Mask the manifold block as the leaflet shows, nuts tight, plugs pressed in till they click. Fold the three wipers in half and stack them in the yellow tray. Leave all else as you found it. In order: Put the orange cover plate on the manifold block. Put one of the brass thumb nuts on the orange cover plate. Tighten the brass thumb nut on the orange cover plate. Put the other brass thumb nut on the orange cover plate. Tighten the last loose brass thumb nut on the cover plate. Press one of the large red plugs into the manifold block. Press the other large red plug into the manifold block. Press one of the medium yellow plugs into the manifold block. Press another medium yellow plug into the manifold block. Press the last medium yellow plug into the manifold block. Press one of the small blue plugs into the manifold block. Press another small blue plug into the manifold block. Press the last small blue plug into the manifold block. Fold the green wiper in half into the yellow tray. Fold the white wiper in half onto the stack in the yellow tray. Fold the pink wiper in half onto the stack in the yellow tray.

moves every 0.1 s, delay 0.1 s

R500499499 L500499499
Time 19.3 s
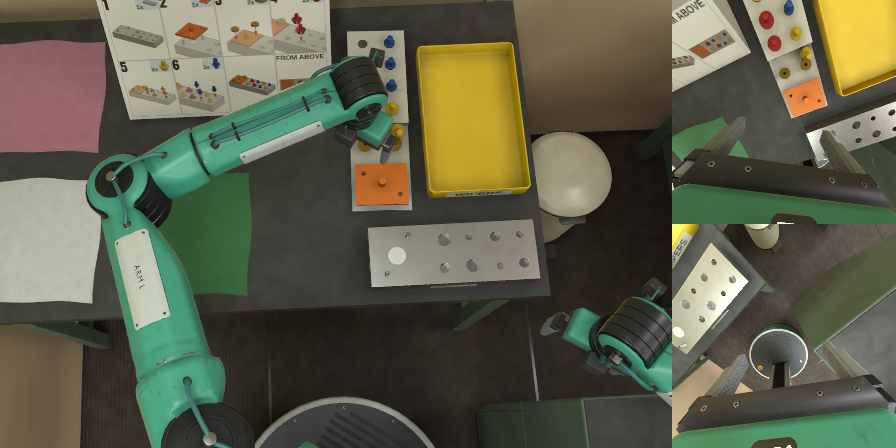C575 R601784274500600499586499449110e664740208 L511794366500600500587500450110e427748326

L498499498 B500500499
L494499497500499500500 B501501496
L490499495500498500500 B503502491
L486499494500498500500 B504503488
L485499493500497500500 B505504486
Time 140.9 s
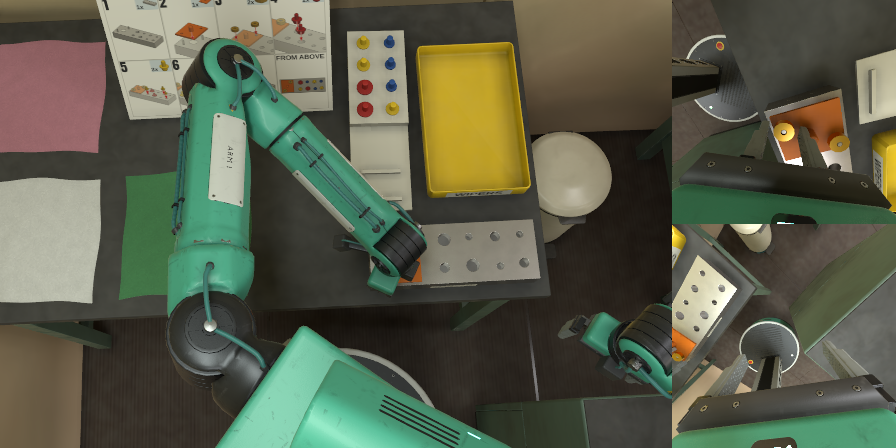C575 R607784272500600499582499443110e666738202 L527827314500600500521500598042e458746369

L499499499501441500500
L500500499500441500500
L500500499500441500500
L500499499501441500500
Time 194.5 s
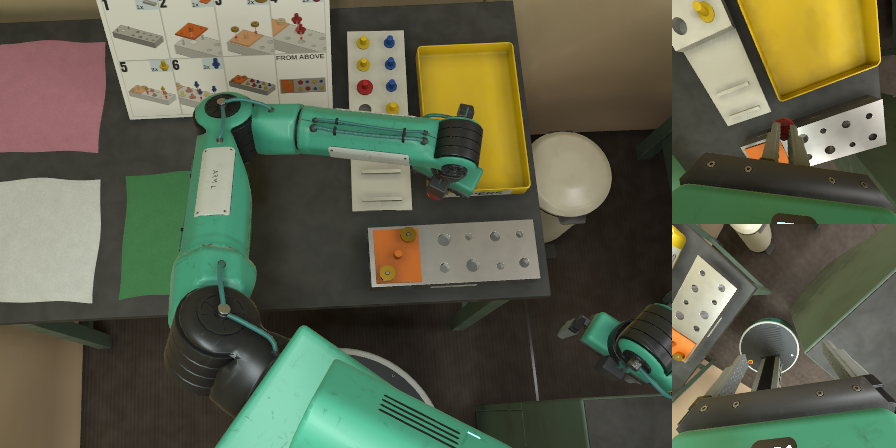C575 R607783272500600499582499443110e666738202 L553813346500600500590500457012e462771360

L525498458500487500500e536510494
L525498458500487499500e537499498
L524499459500487499500e536499496
L519503466500490500500e530506492
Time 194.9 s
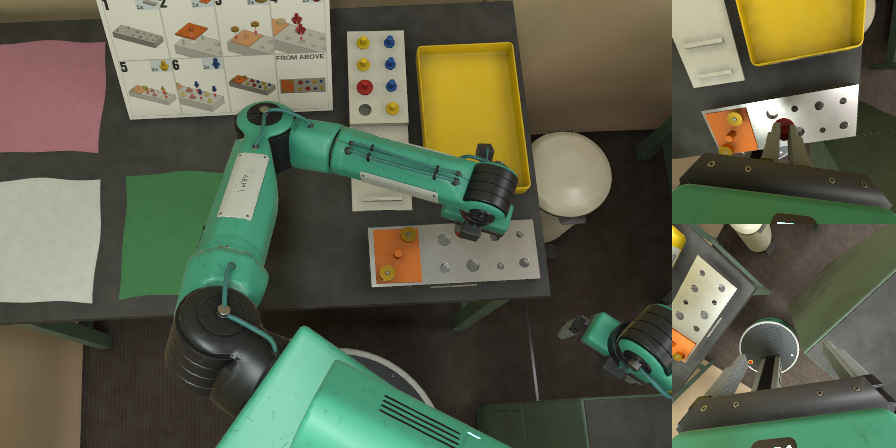C575 R607783272500600499582499443110e666738202 L564812327500600500597500476012e478773358

L513508474500494500500e521510490
L507510482
L503510489
hold
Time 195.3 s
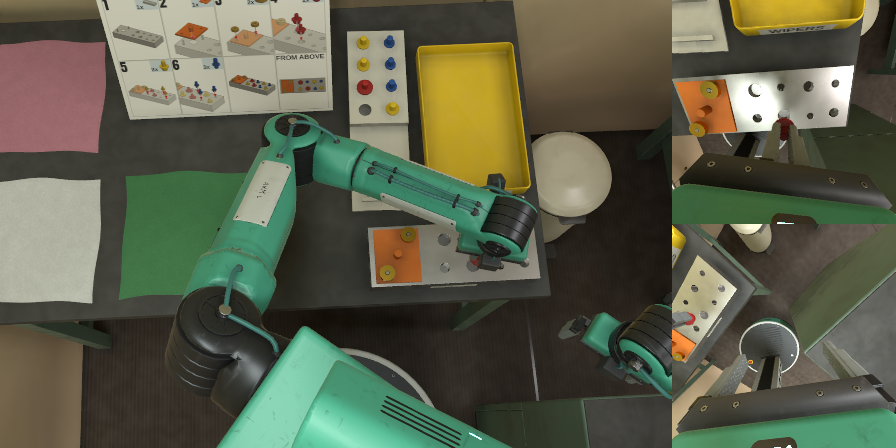C575 R607783272500600499582499443110e666738202 L569817319500600500598500482012e485777354

L499501499
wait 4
L498500500
hold
L498499500
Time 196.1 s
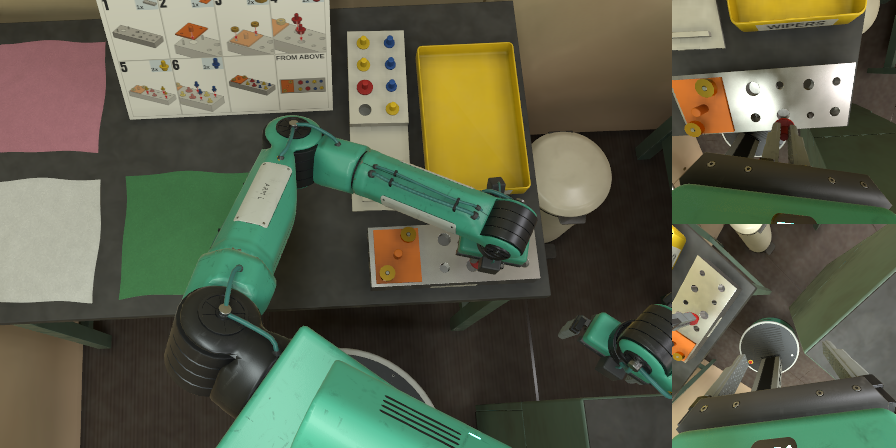C575 R607784272500600499582499443110e666738202 L568817319500600500598500481012e485777354

hold
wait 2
L499500500
L498501500
L498502500
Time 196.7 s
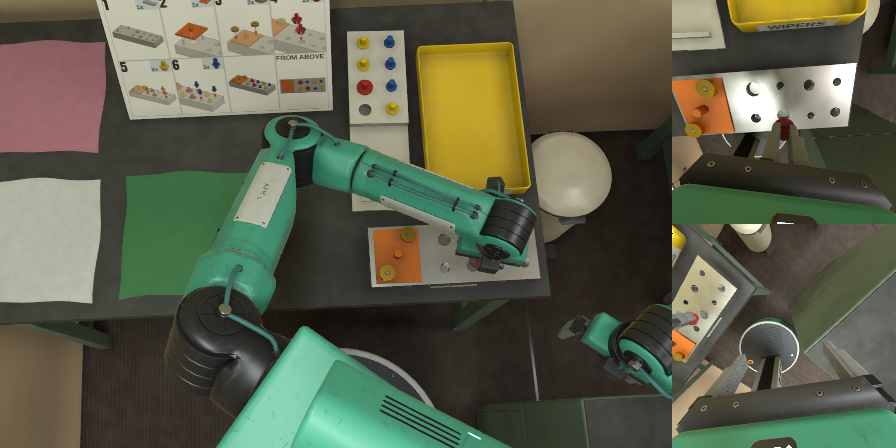C575 R607784272500600499582499443110e666738202 L568818319500600500598500481012e484777354

L499503499
L499504499
L499504500
L499504500
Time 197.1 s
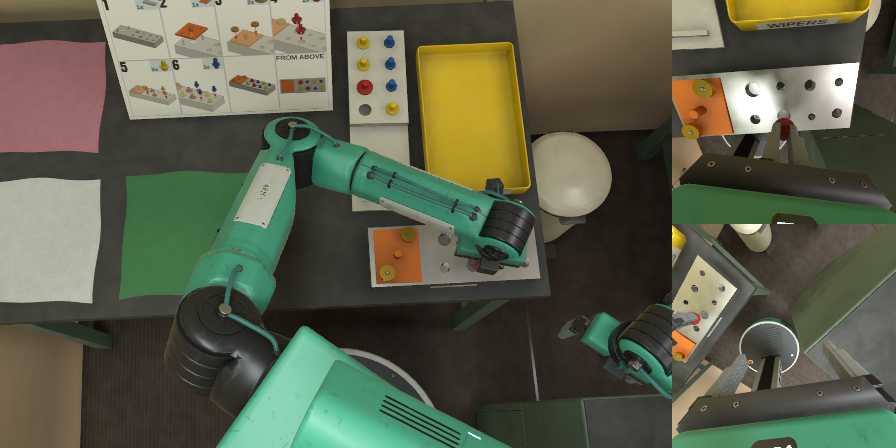C575 R607784272500600499582499443110e666738202 L568820319500600500598500481012e484778354

L498505500
L498505499
L499504500
L499504500
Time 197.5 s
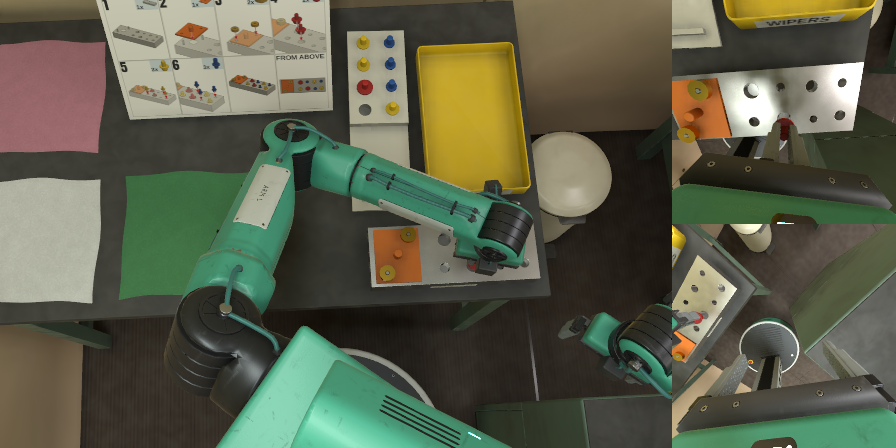C575 R607783272500600499582499443110e666738202 L568822319500600500598500481012e483779353

L499505500
L499505500
L499505499
L499505499
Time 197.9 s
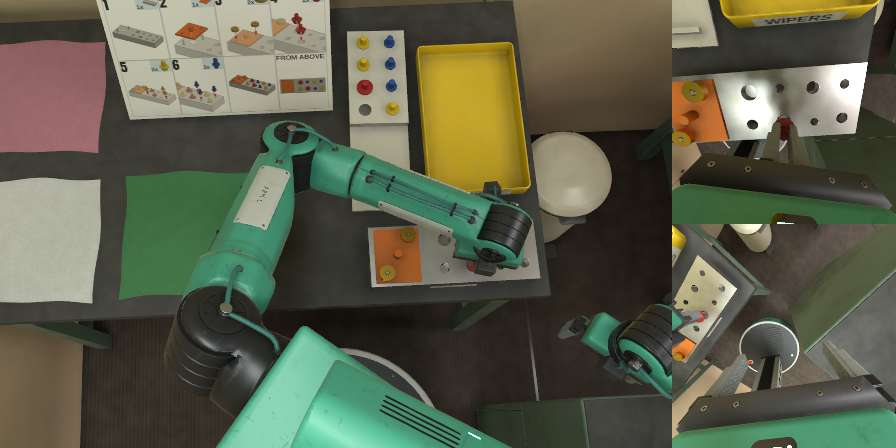C575 R607783272500600499582499443110e666738202 L568824319500600500598500481012e483780353

L499504500
L498504500
L498505499
L499505499
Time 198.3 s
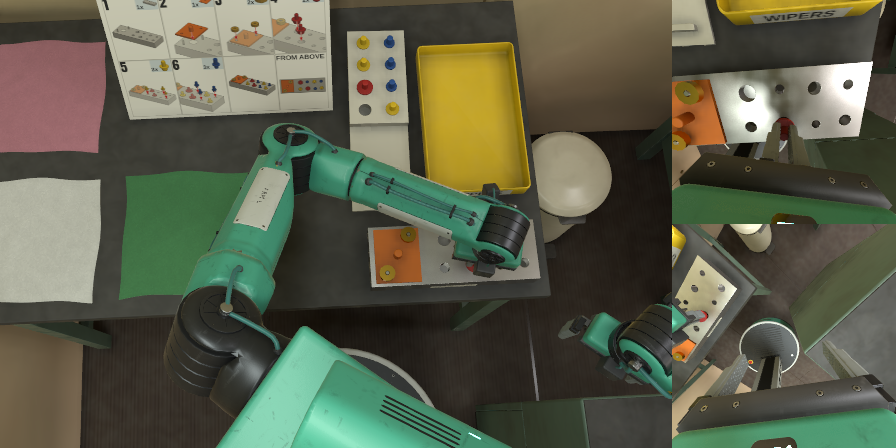C575 R607784272500600499582499443110e666738202 L568827319500600500598500481012e483781352

L499504500
L499504500
L499505500
L499504499
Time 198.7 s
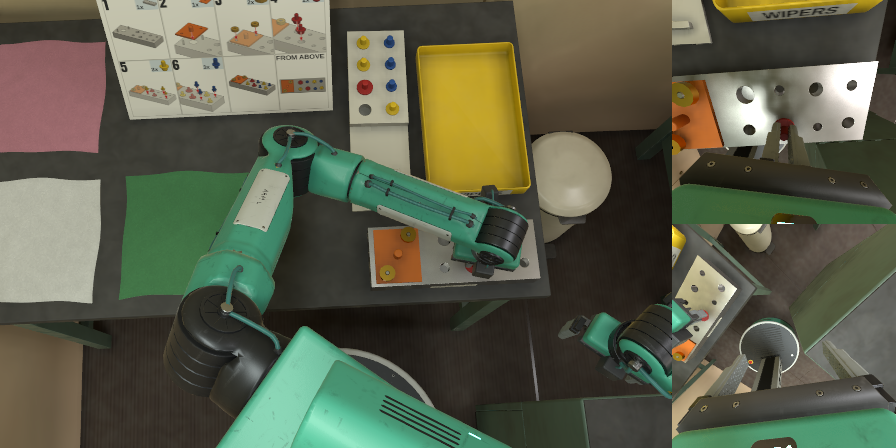C575 R607784272500600499582499443110e666738202 L568829319500600500598500481012e482782351

L499503499
L499499500
hold
hold
hold
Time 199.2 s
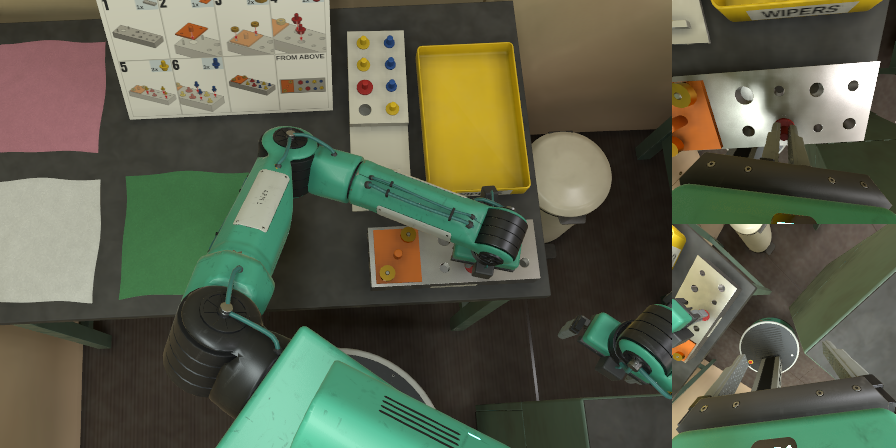C575 R607783272500600499582499443110e666738202 L568830319500600500598500481012e482782351

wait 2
L499500499
L499502499
L499505499
L499507499
L499508499499499500500
hold
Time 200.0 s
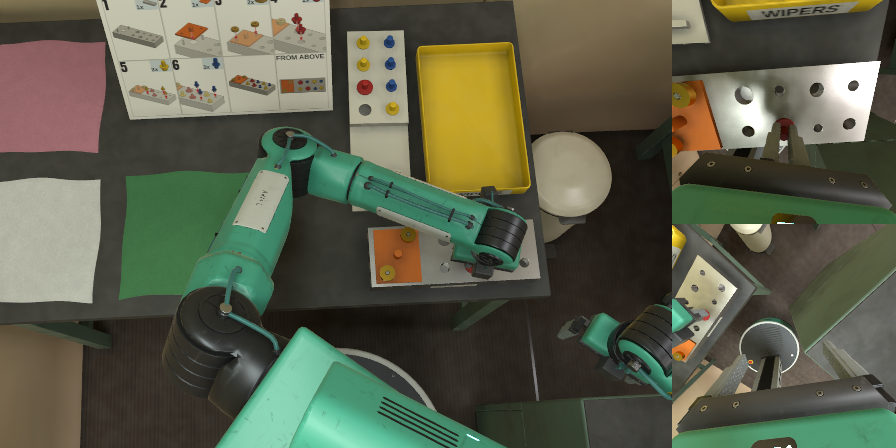C575 R607783272500600499582499443110e666738202 L568830319500600500598500482012e482782351

hold
L499508499
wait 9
L499502500
L499504499
hold
